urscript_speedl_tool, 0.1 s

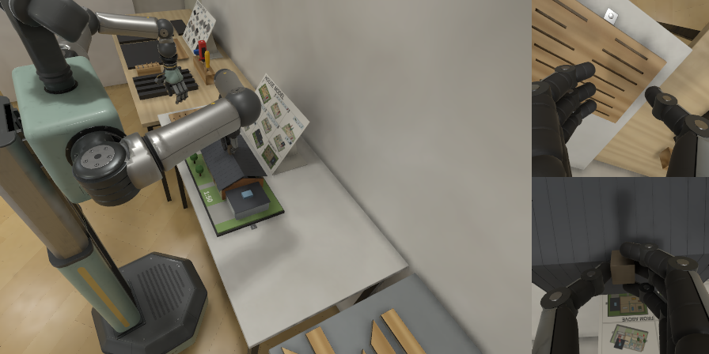R -86 845 936, 1 100 2, -44 -2 90, 19, tips 0 -16 145, 23 9 145, 0 20 148, -23 9 145. L -376 832 1266, 0 100 0, -80 0 60, 53, tips 0 36 145, 23 -34 147, 0 -34 147, -23 -34 147. Base. Camera 995, 5 73 68, 100 -7 0

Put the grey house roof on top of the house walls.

speedl(in_tool([-0.002, -0.001, 0.026, 0.00, 0.00, 0.00]), a=5) # right
rq_move(247) # right
set_thumb([0.000, 0.000, 0.000]) # right
set_index([0.000, 0.000, 0.000]) # right
set_middle([0.000, 0.000, 0.000]) # right
set_ring([0.000, 0.000, 0.000]) # right
speedl(in_tool([0.000, 0.000, 0.000, 0.00, 0.00, 0.00]), a=5) # left
rq_move(147) # left
set_thumb([0.000, 0.000, 0.000]) # left
set_index([0.000, 0.000, 0.000]) # left
set_middle([0.000, 0.000, 0.000]) # left
set_ring([0.000, 0.000, 0.000]) # left
set_base([0.000, 0.000, 0.00])
